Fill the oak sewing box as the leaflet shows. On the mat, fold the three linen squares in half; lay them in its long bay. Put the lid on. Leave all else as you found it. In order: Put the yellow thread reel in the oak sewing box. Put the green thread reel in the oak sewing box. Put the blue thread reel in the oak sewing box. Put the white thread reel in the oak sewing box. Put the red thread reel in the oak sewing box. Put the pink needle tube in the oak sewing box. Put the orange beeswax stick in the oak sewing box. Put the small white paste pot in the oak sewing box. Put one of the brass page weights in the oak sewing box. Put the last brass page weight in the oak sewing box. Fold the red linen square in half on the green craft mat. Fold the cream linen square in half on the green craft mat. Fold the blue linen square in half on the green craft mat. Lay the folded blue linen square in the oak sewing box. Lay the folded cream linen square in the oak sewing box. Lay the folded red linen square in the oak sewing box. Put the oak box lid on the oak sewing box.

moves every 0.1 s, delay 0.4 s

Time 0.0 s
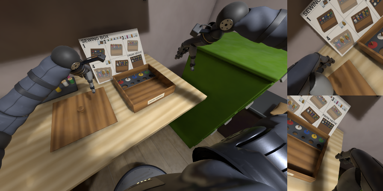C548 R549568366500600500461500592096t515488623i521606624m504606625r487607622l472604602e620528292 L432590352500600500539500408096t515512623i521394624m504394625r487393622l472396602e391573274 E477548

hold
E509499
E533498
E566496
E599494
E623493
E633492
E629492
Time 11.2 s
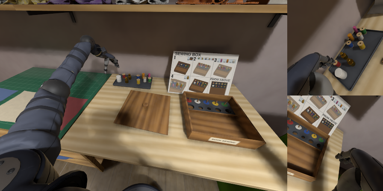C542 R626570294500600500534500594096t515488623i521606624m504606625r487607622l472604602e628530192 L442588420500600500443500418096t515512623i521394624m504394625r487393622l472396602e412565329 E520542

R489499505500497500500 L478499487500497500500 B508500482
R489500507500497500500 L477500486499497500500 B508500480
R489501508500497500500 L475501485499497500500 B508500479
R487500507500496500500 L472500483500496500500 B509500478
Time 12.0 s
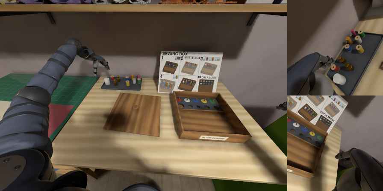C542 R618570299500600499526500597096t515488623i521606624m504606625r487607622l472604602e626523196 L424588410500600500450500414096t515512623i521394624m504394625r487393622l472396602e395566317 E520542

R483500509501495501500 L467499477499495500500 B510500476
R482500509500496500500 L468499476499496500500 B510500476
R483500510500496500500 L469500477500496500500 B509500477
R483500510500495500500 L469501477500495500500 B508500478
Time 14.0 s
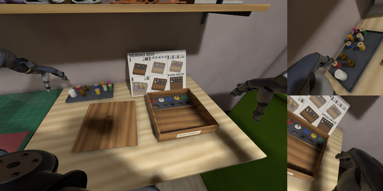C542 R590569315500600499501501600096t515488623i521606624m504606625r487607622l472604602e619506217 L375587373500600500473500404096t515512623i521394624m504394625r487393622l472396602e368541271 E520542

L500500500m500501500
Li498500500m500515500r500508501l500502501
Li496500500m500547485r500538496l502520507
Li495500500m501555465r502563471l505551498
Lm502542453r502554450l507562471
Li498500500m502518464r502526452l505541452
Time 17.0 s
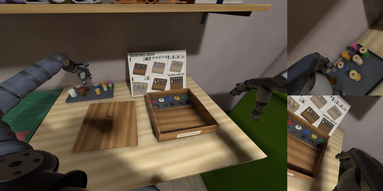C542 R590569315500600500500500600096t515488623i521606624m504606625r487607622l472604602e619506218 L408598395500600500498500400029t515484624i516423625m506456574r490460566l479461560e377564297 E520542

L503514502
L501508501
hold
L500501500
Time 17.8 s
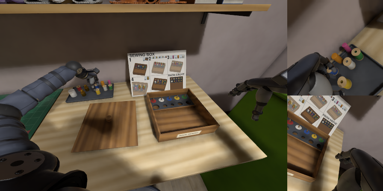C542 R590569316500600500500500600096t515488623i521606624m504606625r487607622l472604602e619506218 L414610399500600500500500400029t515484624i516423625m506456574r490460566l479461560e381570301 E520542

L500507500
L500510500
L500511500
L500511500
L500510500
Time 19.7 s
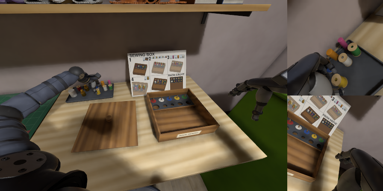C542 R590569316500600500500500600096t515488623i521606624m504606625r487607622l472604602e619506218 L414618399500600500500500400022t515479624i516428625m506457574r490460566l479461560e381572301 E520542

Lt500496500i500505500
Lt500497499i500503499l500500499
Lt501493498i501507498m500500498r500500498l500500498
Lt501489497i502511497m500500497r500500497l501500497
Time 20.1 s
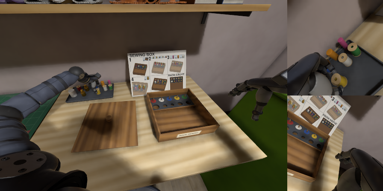C542 R590569316500600500500500600096t515488623i521606624m504606625r487607622l472604602e619506218 L414618399500600500500500400015t515474624i515432626m506457574r490460566l479461560e381572301 E520542

Lm500500497r500500497
Lt500489497i501511497m500500497r500500497l501499497
Lm500500497r500500497
Lm500500497r500500497l500500498
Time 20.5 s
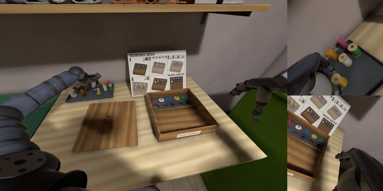C542 R590569316500600500500500600096t515488623i521606624m504606625r487607622l472604602e619506218 L414618399500600500500500400013t515473624i515434625m506456574r490460566l478461559e381572301 E520542

Lt501489498m500500497r500500497l500500498
hold
L500496500m500500497r500499497l500499498
L500490500
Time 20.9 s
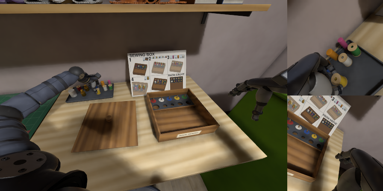C542 R590569316500600500500500600096t515488623i521606624m504606625r487607622l472604602e619506218 L414618399500600500500500400012t515472624i515434625m506456569r490460561l479460555e381572301 E520542

L500481499t501489497m500500497l500499498
L501473498
L503467497m500499498r500499499l500499499
L507465495
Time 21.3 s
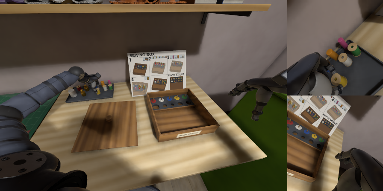C542 R590569315500600500500500600096t515488623i521606624m504606625r487607622l472604602e619506218 L414618399500600500500500400012t515472624i515434625m506456566r490460559l479460553e381572301 E520542

L515471492500502501500
L524480488500505501500r499499499
L532488484500508500500
L537493482500508500500e501498502
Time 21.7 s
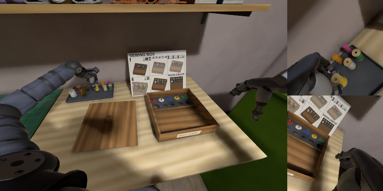C542 R590569316500600500500500600096t515488623i521606624m504606625r487607622l472604602e619506218 L414607399500600500500500400012t515472624i515434625m506456563r490459557l478459552e381570301 E520542

L540496481500508500500
L541497481500508500500
R500500500 L541497481499509499500
L541497480499509499500
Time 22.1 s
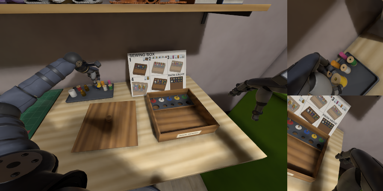C542 R590569315500600499500501600096t515488623i521606624m504606625r487607622l472604602e619506218 L424598394499600500493500400013t515472624i515434625m506455563r490458556l478458551e381568302 E520542

L541497480500508500500
L541497480500508500500
L541497482499508500500
L541497484499508500500
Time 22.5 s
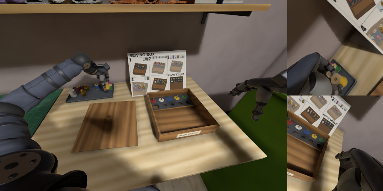C542 R590569316500600500500500600096t515488623i521606624m504606625r487607622l472604602e619506218 L441596385499600501481500402013t515472624i515434625m506455563r490458556l478458551e383569305 E520542

L542498487500508500500
L543499491500508499500
L544500496500508499500e529507521
L545501501500508500500e532505522
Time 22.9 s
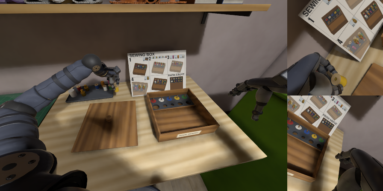C542 R590569316500600500500500600096t515488623i521606624m504606625r487607622l472604602e619506218 L459595377499600500469500405013t515472624i515434625m506455563r490458556l478458551e389573310 E520542

L545501504500508500500
L545501505500507500500
L545501504500507500500
L545501504500507500500
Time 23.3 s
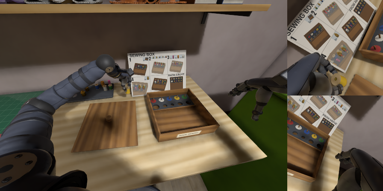C542 R590569316500600500500500600096t515488623i521606624m504606625r487607622l472604602e619506218 L480594373500600500457500410013t515472624i515434625m506455563r490458556l478458551e403578321 E520542

L545501504500507499500
L545500504501508499500
L545500504501508500500
L544501504500507500500
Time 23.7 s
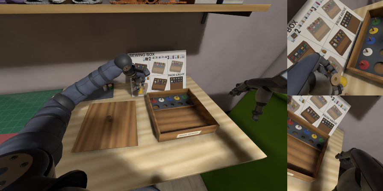C542 R590569315500600500500500600096t515488623i521606624m504606625r487607622l472604602e619506218 L499595375499600500447499415013t515472624i515434625m506455563r490458556l478458551e420579329 E520542

L545501504500507499500
L545501504501507499500
L544500504501507500500
L544500504501507500500
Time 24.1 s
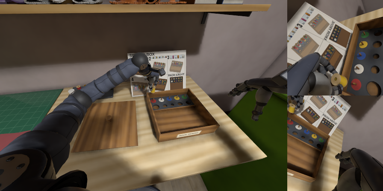C542 R590569316500600500500500600096t515488623i521606624m504606625r487607622l472604602e619506218 L516595376499600500439500421013t515472624i515434625m506455563r490458556l478458551e432579332 E520542

L544502504500507499500
L543504505500507499500
L535510504501506500500e530492497
L523518504
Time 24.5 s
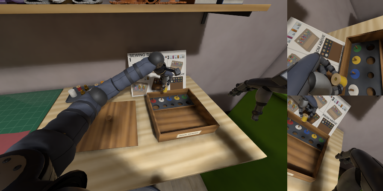C542 R590569316500600500500500600096t515488623i521606624m504606625r487607622l472604602e619506218 L536596378499600500431499428013t515472624i515434625m506455563r490458556l478458551e449577334 E520542

L512522504
L506520502500500499500
L503513501
Lt500489497i502511497r500499500
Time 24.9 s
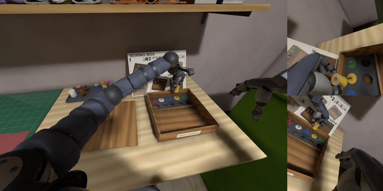C542 R590569316500600500500500600096t515488623i521606624m504606625r487607622l472604602e619506218 L554599380499600500423499436013t515472624i515434625m506455563r490458556l478458551e467574333 E520542

hold
hold
hold
L500501500
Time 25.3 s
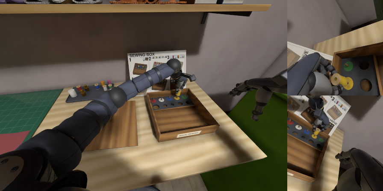C542 R590569315500600500500500600096t515488623i521606624m504606625r487607622l472604602e619506218 L557606381499600500423499436013t515472624i515434625m506455563r490458556l478458551e468576332 E520542

L500502500
L500503500
L500504500
L500505500
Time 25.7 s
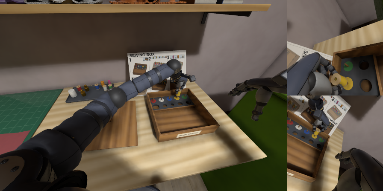C542 R590569316500600500500500600096t515488623i521606624m504606625r487607622l472604602e619506218 L557606381500600500423500436013t515472624i515434625m506455563r490457556l478458551e468577332 E520542

L500506500
L500506500
L500506500
L500506500
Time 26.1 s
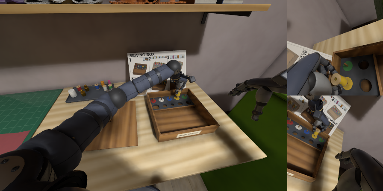C542 R590569316500600500500500600096t515488623i521606624m504606625r487607622l472604602e619506218 L557608381500600500423500436013t515472624i515434625m506455563r490457556l478458551e468578332 E520542

L500506499
L500505500
L500504500
L500503500
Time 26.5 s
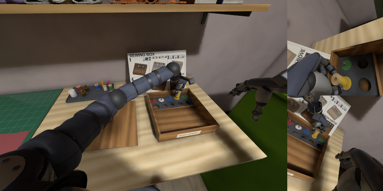C542 R590569316500600500500500600096t515488623i521606624m504606625r487607622l472604602e619506218 L557610381500600500423500436013t515472624i515434625m506455563r490457556l478458551e468578331 E520542

L500502500
hold
hold
hold
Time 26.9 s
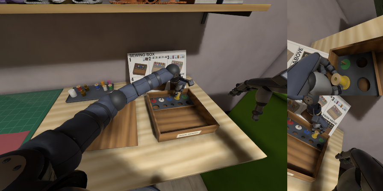C542 R590569316500600500500500600096t515488623i521606624m504606625r487607622l472604602e619506218 L557612381500600500423500436013t515472624i515434625m506455563r490457556l478458551e468580331 E520542

Lt501495499i501506499
Lt501500500i500501500
Lt500501500i500498500
Lt500503500i500497500
Lt499503500i500496500
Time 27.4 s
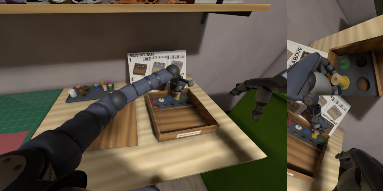C542 R590569316500600500500500600096t515488623i521606624m504606625r487607622l472604602e619506218 L557613381500600500423500436013t514472624i515434625m506455563r490457556l478458551e468580331 E520542

Lt500503500
Lt500503500m500501504r500501502l500501501
Li500499500m500500506r500500504l501502505
Lm500500506r500501504l500501503
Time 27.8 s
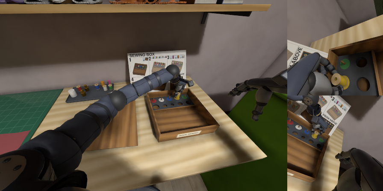C542 R590569316500600500500500600096t515488623i521606624m504606625r487607622l472604602e619506218 L557613381500600500423500436016t515474624i515432625m506455563r490457556l478458551e468580331 E520542

Lm500500506r500502506l501502504
Lm500501505l501502503
Lr500500503
Lm500500502r500500502l500500502
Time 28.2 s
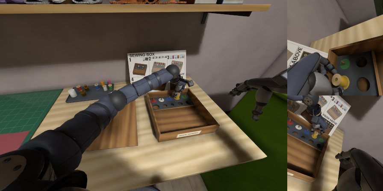C542 R590569316500600500500500600096t515488623i521606624m504606625r487607622l472604602e619506218 L557613381500600500423500436021t515478624i515429626m506456567r490458559l478460554e468580331 E520542

Lr500500502
Lm500500501
L499497499l500499501
L499491499r500500501
